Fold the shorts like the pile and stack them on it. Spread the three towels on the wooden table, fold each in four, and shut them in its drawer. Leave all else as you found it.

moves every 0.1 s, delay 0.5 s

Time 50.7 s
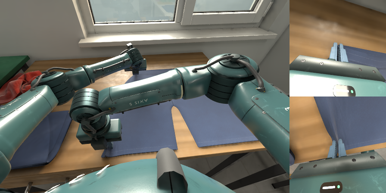C546 R470607293500600501600500510007e544541302 L488606406495573568600499507007e436561317 E509546

hold
R502496500499500499500 L501500500500501500500
R502489500 L502495500500501501500
R502482500 L502490500
R503476500 L502487500500501500490
R505472500499501500500 L503485501
R507470501 L504483501
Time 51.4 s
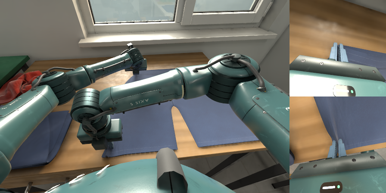C546 R470607293500600501600500510007e544541302 L488605406495573568600500507006e436561317 E509546

R510468501 L507481501
R514467501 L508481501501501500500
R517467502 L510481501
R519468502 L511482501
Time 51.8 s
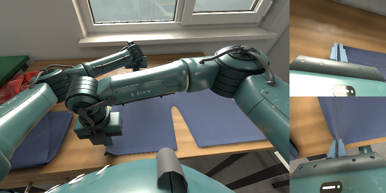C546 R471598293500600500600500510007e545537302 L489601405496573568600500506005e436560317 E509546

R522469502 L513483502
R525471503 L514484502500501500500
R527473503 L516485502
R529474503 L517485502501501500500
